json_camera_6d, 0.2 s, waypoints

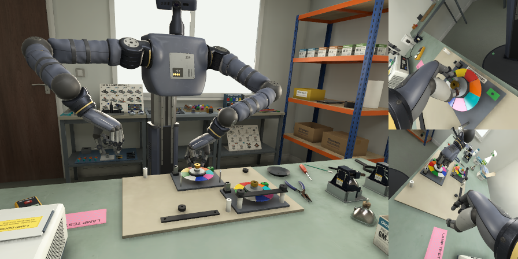R -261 66 751, -3 97 24, 99 0 15, 14, tips 15 27 124, 15 68 125, 6 44 74, -10 40 66, -21 39 60. L 14 136 959, -3 97 24, 100 4 -3, 17, tips 16 -31 124, 24 -61 125, 7 -64 125, -10 -40 60, -21 -40 54. Base. Camera 444, 3 -97 -24
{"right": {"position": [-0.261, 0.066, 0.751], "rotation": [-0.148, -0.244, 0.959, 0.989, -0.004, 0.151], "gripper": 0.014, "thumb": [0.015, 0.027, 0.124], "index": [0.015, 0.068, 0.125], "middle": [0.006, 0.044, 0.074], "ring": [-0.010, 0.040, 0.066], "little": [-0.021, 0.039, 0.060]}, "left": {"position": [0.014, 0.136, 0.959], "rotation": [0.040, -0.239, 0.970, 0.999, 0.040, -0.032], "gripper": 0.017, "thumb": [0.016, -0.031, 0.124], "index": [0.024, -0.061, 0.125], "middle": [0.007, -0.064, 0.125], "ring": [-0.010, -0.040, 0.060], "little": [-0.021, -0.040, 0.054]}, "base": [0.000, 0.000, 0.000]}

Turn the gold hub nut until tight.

{"right": {"position": [-0.261, 0.066, 0.751], "rotation": [-0.148, -0.245, 0.958, 0.989, -0.004, 0.151], "gripper": 0.014, "thumb": [0.015, 0.027, 0.125], "index": [0.015, 0.068, 0.125], "middle": [0.006, 0.043, 0.074], "ring": [-0.010, 0.040, 0.066], "little": [-0.021, 0.039, 0.060]}, "left": {"position": [0.013, 0.137, 0.957], "rotation": [0.489, -0.193, 0.851, 0.872, 0.145, -0.469], "gripper": 0.002, "thumb": [0.016, -0.046, 0.119], "index": [0.022, -0.053, 0.123], "middle": [0.006, -0.056, 0.122], "ring": [-0.010, -0.041, 0.057], "little": [-0.021, -0.041, 0.052]}, "base": [0.000, 0.000, 0.000]}
